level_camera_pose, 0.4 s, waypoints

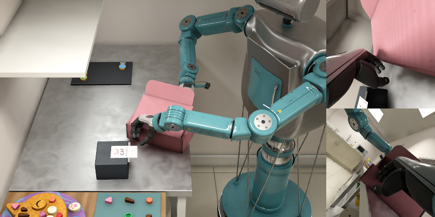R 96 1093 1400, -11 71 -70, -11 -71 -70, 20, tips 15 29 124, 21 64 125, 4 64 126. L -82 1085 1248, -40 92 -5, 55 20 -81, 24, tips 15 -27 124, 21 -67 126, 4 -66 125. Base. Camera 2015, 0 60 80, 100 0 0
R524773600489571430489429430020t500500500i500500500m500500500 L480771562460592495555520419024t500500500i500500500m500500500 B500500500

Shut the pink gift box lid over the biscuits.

R526773594484571431484429431020t500499500m500501500 L475771566459591489550512414024i500501500
